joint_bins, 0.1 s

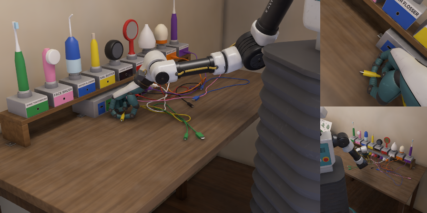R joints 1 29 83 17 -48 36, 454 -447 -5, 9 15 -98, 86 -51 0, 0, tips 17 35 106, 21 55 108, 7 45 63, -10 41 57, -22 42 51. Torso joints 427. Base. Camera 635 757 533, -23 -90 -38, -97 25 -1

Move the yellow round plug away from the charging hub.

128 128 128 128 128 128 0 127 125 129 128 131 129 128 127 129 128 128 128 128 127 129 128 128 128 128
